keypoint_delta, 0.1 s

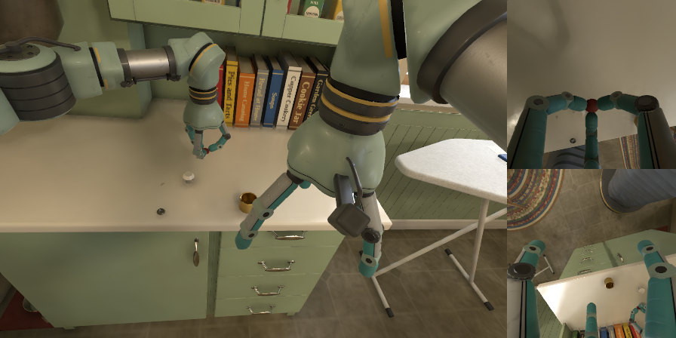R 98 249 203, 0 100 0, -78 0 63, 142, tips 0 -82 147, 71 41 147, -71 41 147. L -73 412 544, 3 100 2, 93 -4 36, 16, tips 0 17 132, 14 -8 132, -14 -8 131. Camera 478, 8 64 77, 99 -13 0

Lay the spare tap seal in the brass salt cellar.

R500500500501501500501500500 L544498458487501494515500505t500498499i497502498m504502498
